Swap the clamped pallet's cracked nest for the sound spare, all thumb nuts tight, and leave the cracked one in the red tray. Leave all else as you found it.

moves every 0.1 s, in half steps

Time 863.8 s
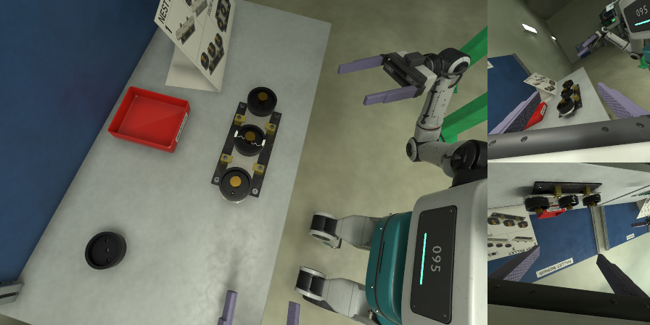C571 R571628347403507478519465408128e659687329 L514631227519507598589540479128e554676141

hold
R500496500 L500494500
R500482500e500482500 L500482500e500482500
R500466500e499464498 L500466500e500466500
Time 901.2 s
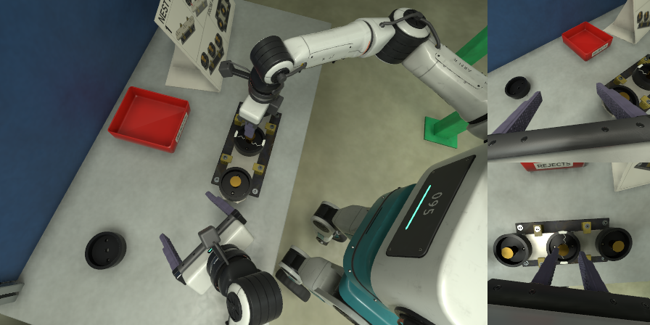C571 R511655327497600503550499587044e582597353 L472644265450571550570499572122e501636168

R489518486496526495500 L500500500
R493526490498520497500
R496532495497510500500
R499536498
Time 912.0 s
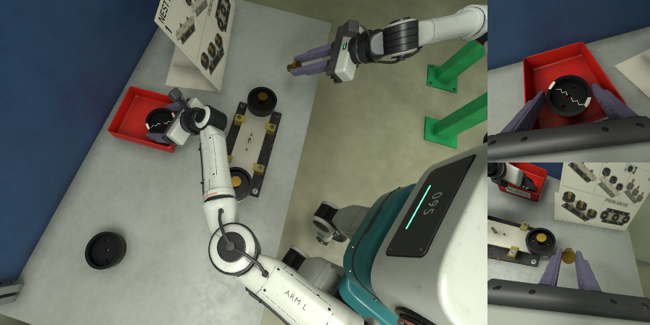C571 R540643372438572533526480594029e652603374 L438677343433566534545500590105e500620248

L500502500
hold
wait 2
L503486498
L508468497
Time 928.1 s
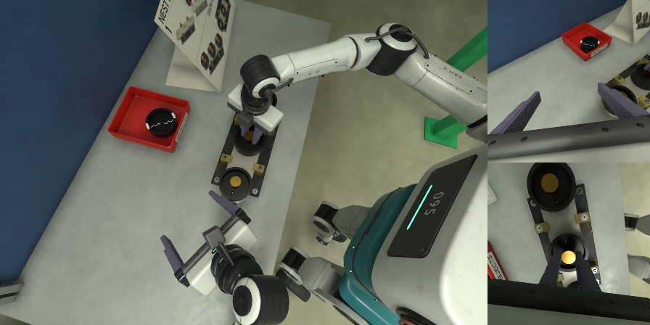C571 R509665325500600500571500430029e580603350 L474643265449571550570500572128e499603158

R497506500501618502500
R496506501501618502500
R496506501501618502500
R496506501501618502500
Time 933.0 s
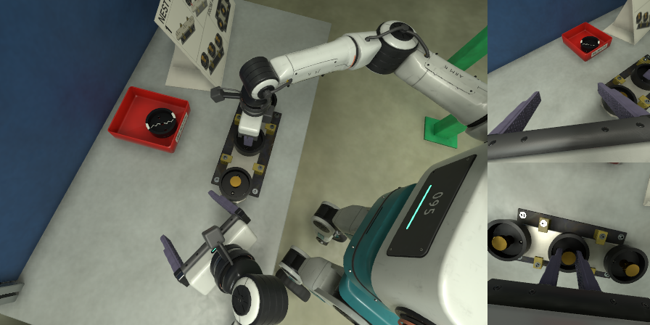C571 R509666325500600500531500595029e580602350 L473643265449571549570500572128e499603158

R500500500500612500500
R500500500500614500500
R500500500500614500500
R500500500500614500500
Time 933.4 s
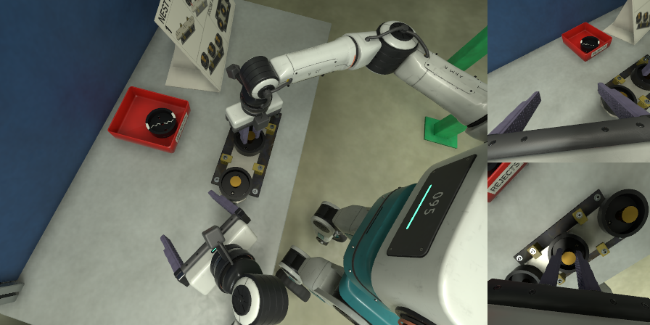C571 R509666325500600500593500537029e580602350 L473643265449571550570500572128e499603158

R499500498500614500500
R499500498500616500500
R499500498500616500500
R497500500500614500500
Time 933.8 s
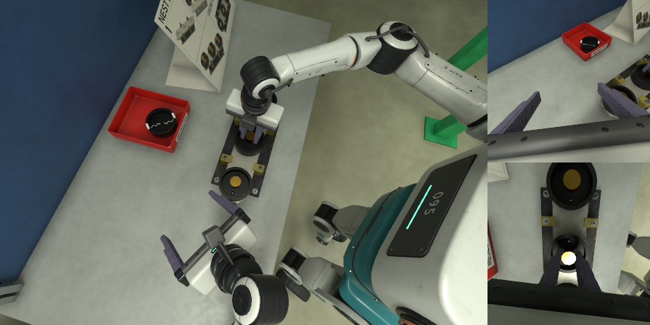C571 R509666325500600500588500452029e580603351 L473643265449571550570500572128e499603158

R497500500500614500500
R497500500500614500500e499506498
R496500501500614500500
R496500501500616500500
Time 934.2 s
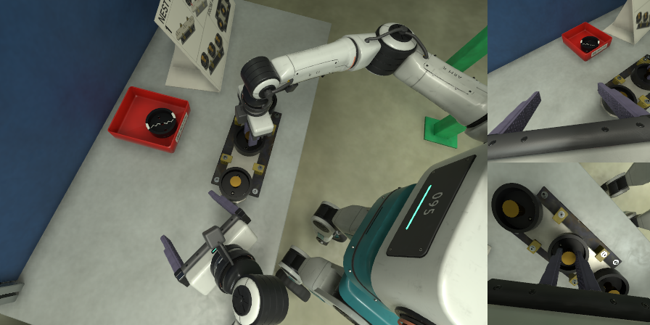C571 R510666325500600499519500402029e580604351 L473643265449571549570500572128e499603158

R496500501500616500500
R496500501502614499500
R496500501503614500500
R494500502501616502500
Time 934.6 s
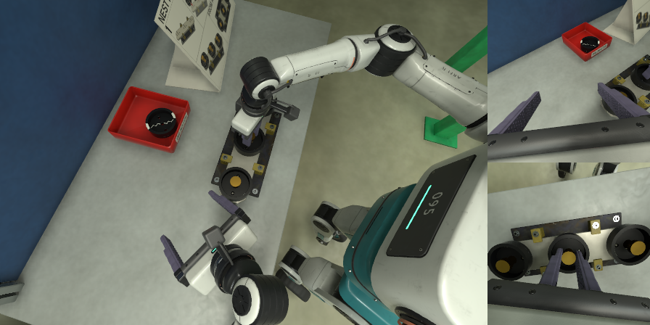C571 R509666325500600499436500423029e580604350 L473643265449571550570500572128e498603158

R495500504501616502500
R495500504503614500500
R495500504503614500500
R495500504503616500500e500512497
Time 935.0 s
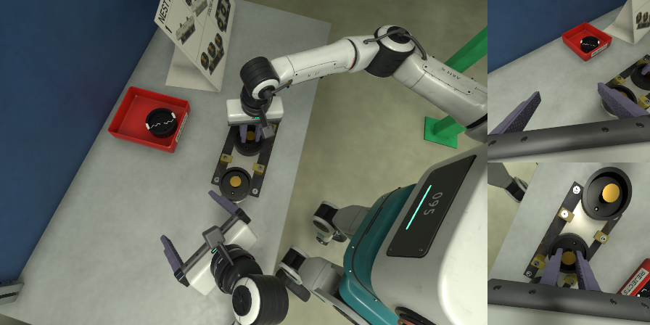C571 R509666325500600499400500500029e580605350 L473643265449571550570500572128e498603158

R498500504503616500500
R498500504503606500510
R498500504502568499500
R498500504502526499500
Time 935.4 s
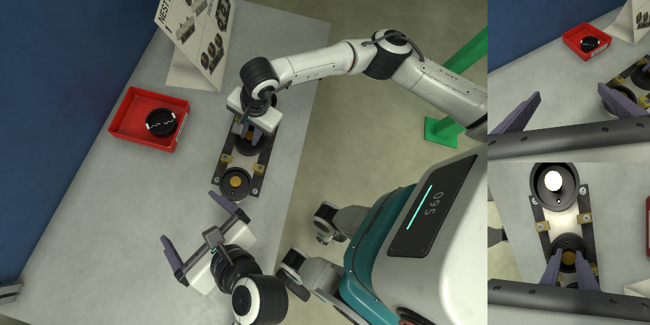C571 R509666325500600499419500559029e580607350 L473643265449571550570500572128e499603158

hold
R500500500500500500500
R502500499
hold
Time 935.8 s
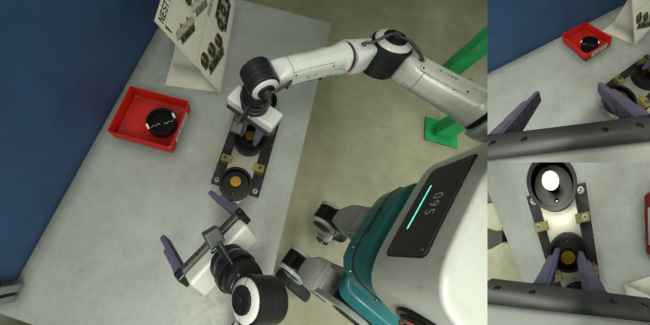C571 R509666325500600500420500560039e580607350 L473643265449571550570500572128e499603158

hold
hold
R500500500500452500500
R500500500500402500500
R500500500500386500500
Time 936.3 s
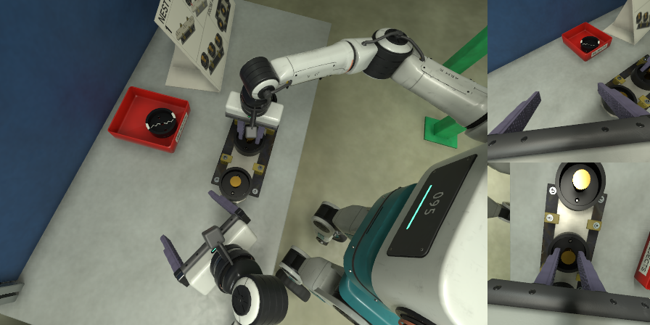C571 R509666325500600500404500527039e580606350 L473643265449571549570500572128e499603158

R498500501500386500500
R498500501500386500500
R500500500500386500500
R502500499500386500500
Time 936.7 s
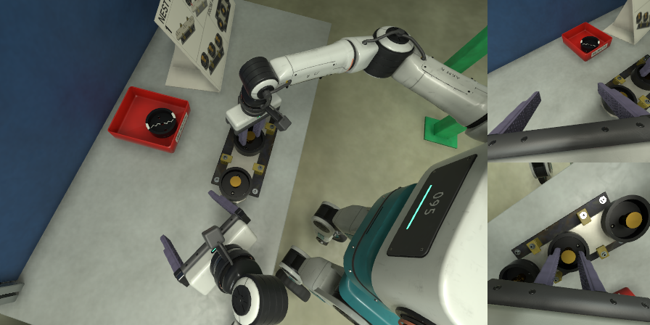C571 R509666325500600500418500443039e580605350 L473643265449571549570500572128e499603158

R500500500500386500500
R500500500500384500500
R500500500500384500500
R500500500500386500500
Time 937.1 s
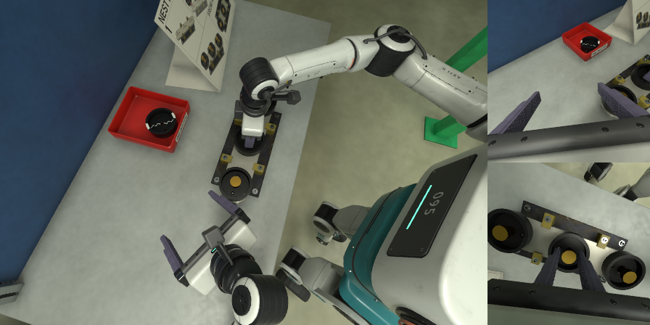C571 R509666325500600500503500400039e580604350 L473643265449571550570500572128e499603158

R500500500500386500500
R500500500500386500500
R500500500500386500500
R500500500499386498500
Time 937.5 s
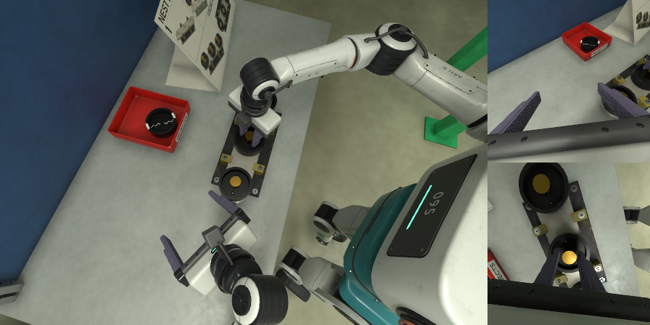C571 R509666325499600500571501430039e580603350 L473643265449571550570500572128e499603158

R500500500499386498500
R500500500500386500500
R500500500500386500500
R500500500500386500500
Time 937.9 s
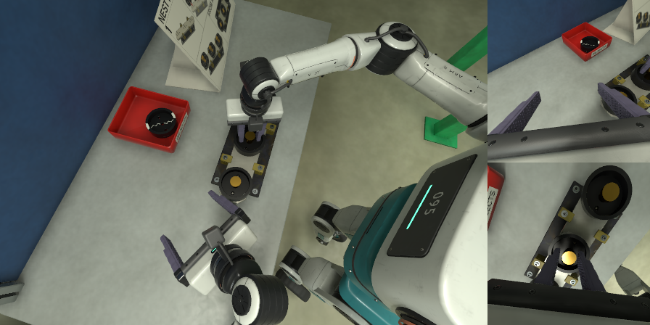C571 R509666325500600500598500521039e580603350 L473643265449571550570500572128e499603158

R500500500500384500500
R500500500500384500500
R500500500500386500500
R500500500502386499500
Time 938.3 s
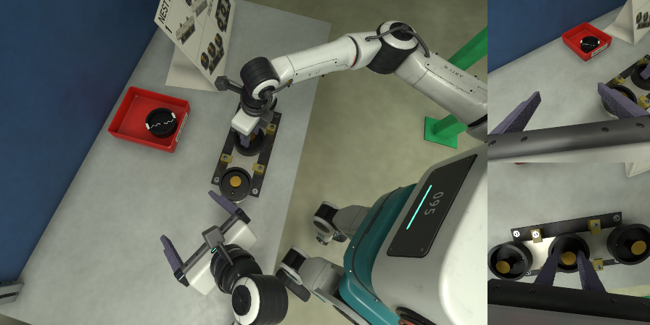C571 R509666325499600500546500589039e580602351 L473643265449571550570500572128e499603158

R500500500502394499480
R500500500500432500500
R500500500500482500500
R500500500500544500500
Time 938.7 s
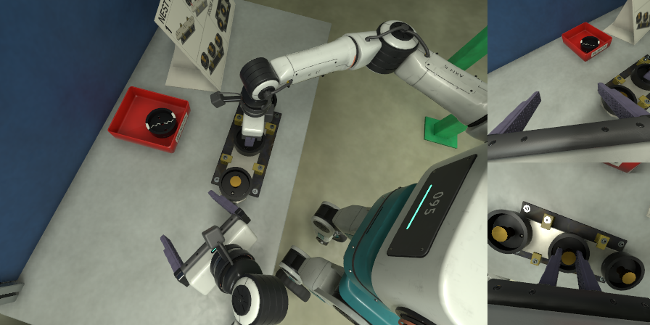C571 R509666325500600500508500600029e580602350 L473643265449571550570500572128e499603158

R500500500500592500500
R500500500500612500500
R500500500500614500500
R500500500500614500500
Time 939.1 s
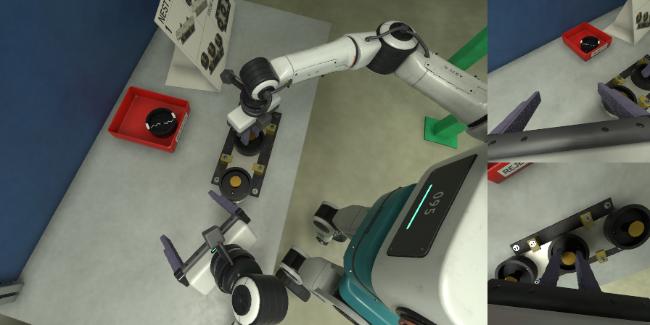C571 R509666325500600500583500556029e580602350 L473643265449571549570500572128e499603158

R500500500500614500500
R499500498500614500500
R497500500500616500500
R497500500501616502500
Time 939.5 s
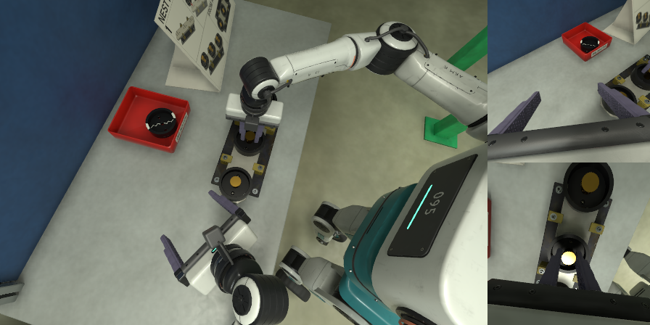C571 R509666325500600500596500472029e580603350 L473643265449571550570500572128e499603158

R497500500501614502500
R497500500501614502500
R497500500501614502500e500508500
R496500501501614502500
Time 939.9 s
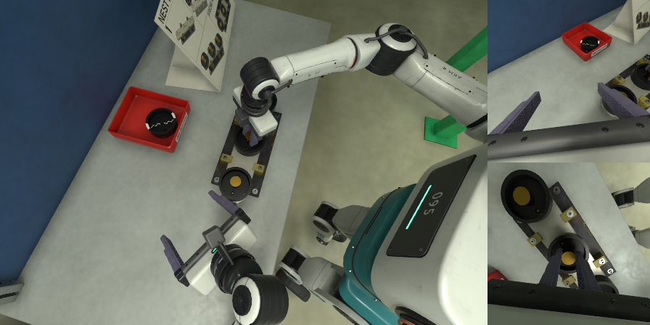C571 R509666325500600500540500408029e580603350 L473644265449571549570500572128e499603158

R496500501501616502500
R496500501501616502500
R496500501501614502500
R496500501503614500500
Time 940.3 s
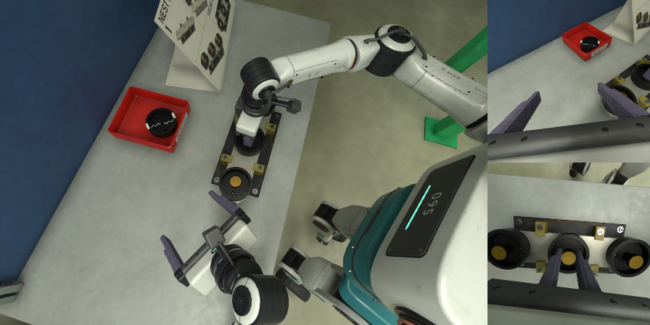C571 R509666325500600499465499406029e580604351 L473643265449571550570500572128e498603158

R496500501503614500500
R497500502503614500500
R497500502503616500500
R497500502503616500500
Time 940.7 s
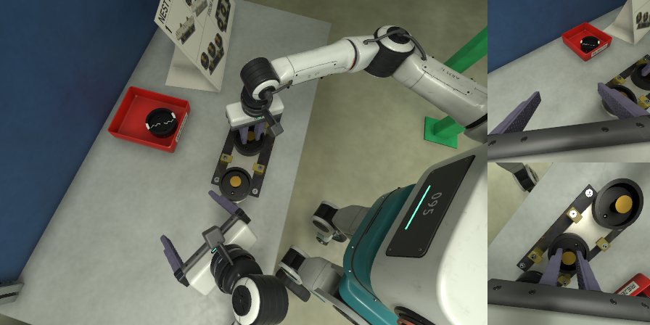C571 R509666325500600499402500478029e580605350 L473643265449571550570500572128e498603158

R497500502502614499500
R497500502502614499500
R498500504502608499510
R498500504502568499509
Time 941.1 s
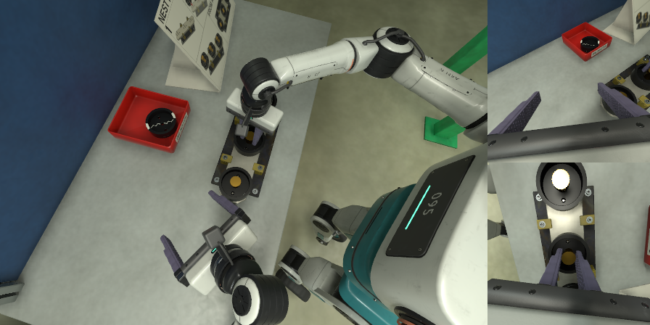C571 R509667325500600500417500555029e580606350 L473643265449571550570500572128e498603158

R500500503502526499500
hold
R500500500
hold
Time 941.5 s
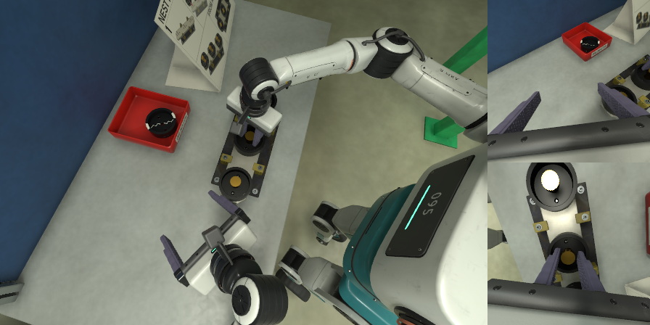C571 R509666325500600500420500560038e579605350 L473643265449571550570500572128e498603158

hold
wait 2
R500500500500452500500
R500500500500402500500
R500500500500386500500
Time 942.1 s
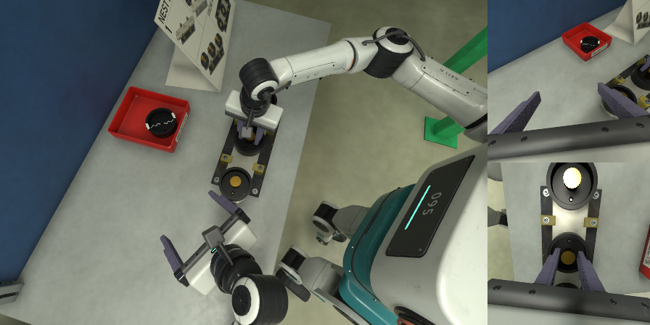C571 R509667325500600500407500537038e579605350 L473643265449571550570500572128e498603158

R500498500500386500500
R500498500500386500500
R500500500500386500500
R500502500499386498500
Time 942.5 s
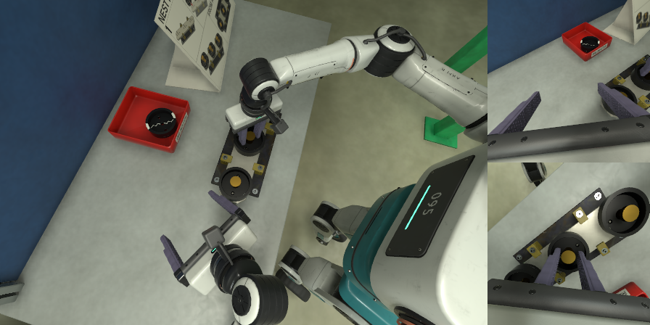C571 R509666325500600500418500443038e580604350 L473643265449571550570500572128e498603158

R500500500499386498500
R500500500500386500500
R500500500500384500500
R500500500500384500500
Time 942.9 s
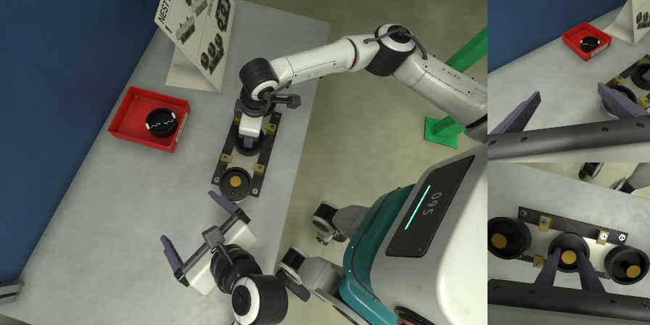C571 R509666325500600500480500402038e579604350 L473643265449571550570500572128e498603158

R500500500500386500500
R500500500500386500500
R500500500499386498500
R500500500499386498500
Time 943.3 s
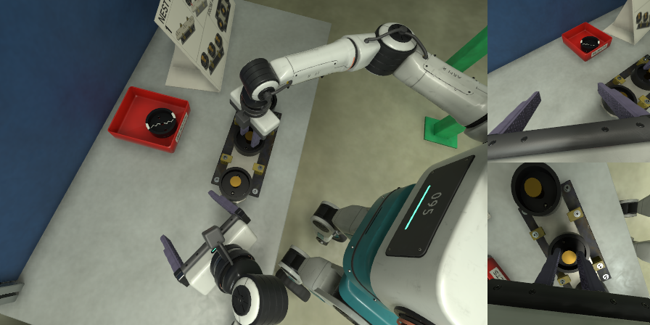C571 R509666325500600500571500430038e580603350 L473643265449571550570500572128e498603158

R500500500500386500500
R500500500500386500500
R500500500499386498500
R500500500499386498500
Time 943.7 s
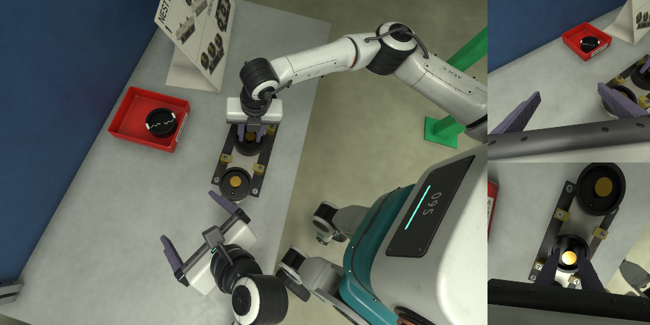C571 R509666325500600500599500510038e580603350 L473643265449571550570500572128e498603158

R500500500500386500500
R500500500500386500500
R500500500500384500500
R500500500500384500500
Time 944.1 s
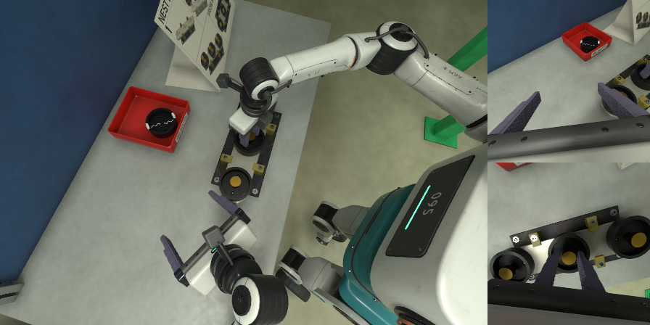C571 R509666325500600500555500583038e580603350 L473643265449571550570500572128e498603158

R501500502500394500481
R500500500500434500500
R498500501500482500500
R498500501502542499500
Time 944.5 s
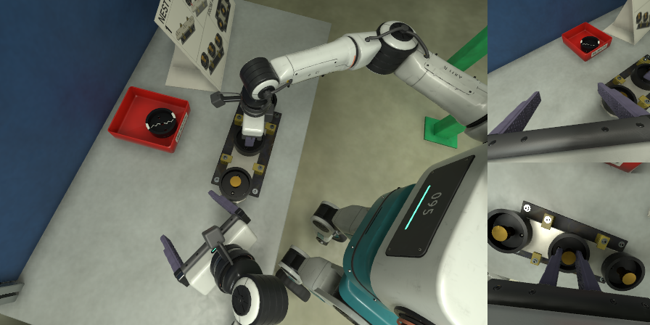C571 R509666325500600500508500600029e580602351 L473643265449571550570500572128e498603158

R498500501502592499500
R498500501500612500500
R498500501501616502500
R498500501501616502500
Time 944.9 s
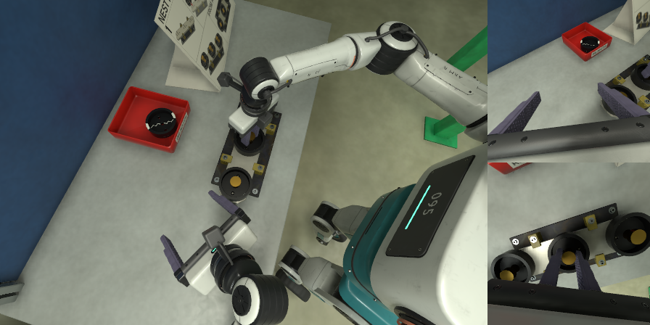C571 R509667325500600500575500566029e580603351 L473643265449571550570500572128e498603158

R498500501500616500500
R498500501500616500500
R497500500500616500500
R497500500500616500500
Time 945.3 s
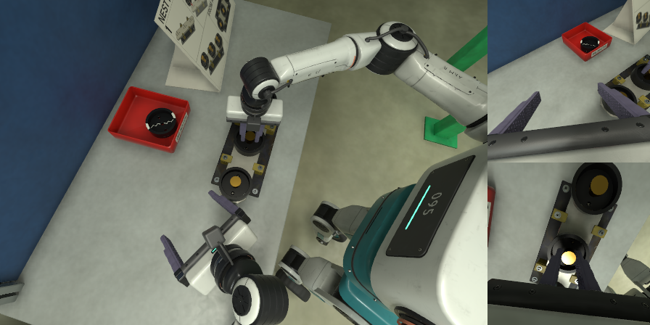C571 R509667325500600500599500483029e580603351 L473643265449571550570500572128e498603158

R497500500500614500500
R497500500500614500500
R497500500500616500500e498508497 Le500500500
R497500500500616500500
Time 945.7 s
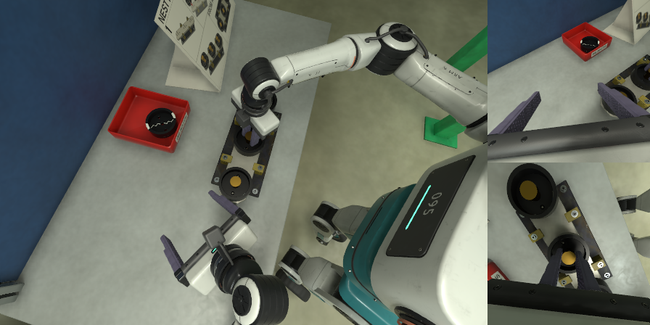C571 R509667325500600500550500413029e580604351 L473643265449571550570500572128e498603158

R496500501500614500500
R496500501500614500500
R496500501500616500500
R496500501500616500500
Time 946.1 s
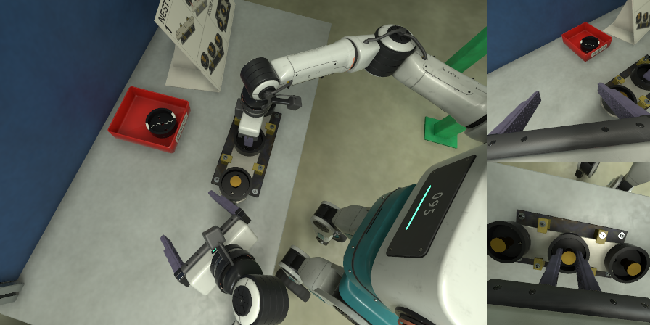C571 R509667325500600499465499406029e580604351 L473643265449571550570500572128e498603158

R497500502502616499500
R497500502502616499500
R497500502503616500500
R497500502503614500500
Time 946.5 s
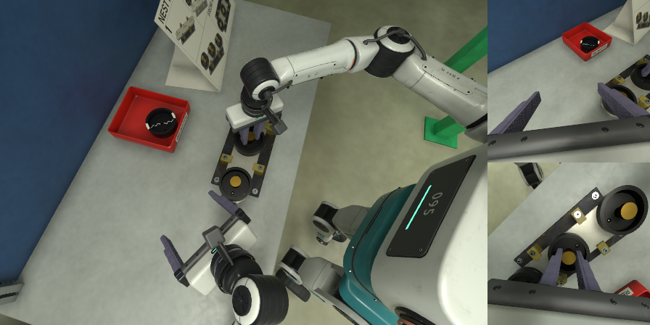C571 R509667325500600499405500468029e580605350 L473643265449571550570500572128e498603158

R497500502502614499500
R497500502502616499500
R497500502502608499510
R498500504502568499500
